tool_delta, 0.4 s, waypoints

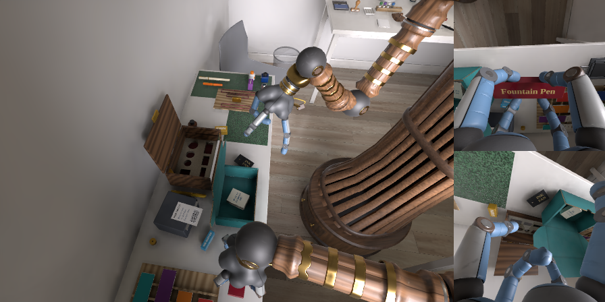R 79 642 548, -54 84 -13, -42 -39 -82, 70, tips 0 -45 179, 139 0 161, 0 45 179, 26 0 114. L 25 752 112, -8 100 1, 56 5 -83, 63, tips 0 42 178, 41 1 177, -1 -41 177, -42 -1 178. Base. Camera 831, -2 82 57, 100 2 0

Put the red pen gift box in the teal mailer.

R498498499500499499501t500500500i501500499m500501501r500500500 L560439453500501498485t500493498i490497497m503510496r511505496 B500500500
